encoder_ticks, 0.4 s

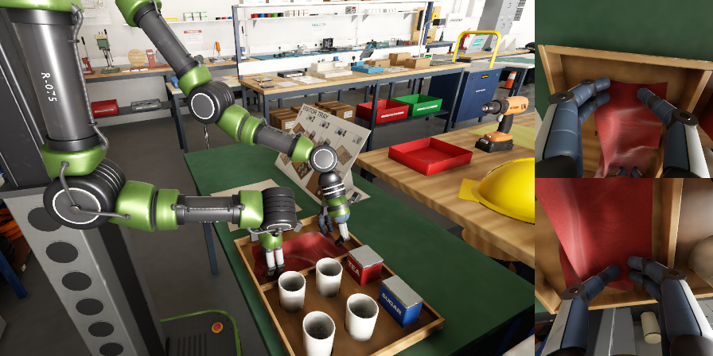R joints 3 -14 96 39 -90 77, 351 -166 24, 0 0 -100, 13 -99 0, 12, tips 0 -15 146, 12 14 147, -12 14 147. L joints -32 28 45 28 -50 117, 551 -97 27, 5 13 -99, 19 -97 -12, 38, tips 0 28 145, 12 -27 147, -12 -27 147. Torso joints 816. Base. Camera 253 -704 579, 16 87 -47, 98 -21 -4
2081,1886,3138,2493,1026,2921,12,0,-15,146,12,14,147,-12,14,147,1684,2367,2557,2368,1480,3383,38,0,28,145,12,-27,147,-12,-27,147,816,0,0,2048

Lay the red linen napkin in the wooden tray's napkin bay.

2065,1870,3151,2501,1065,2965,12,0,-15,146,12,14,147,-12,14,147,1675,2372,2546,2365,1487,3390,40,0,30,146,12,-28,147,-12,-28,147,816,0,0,2048
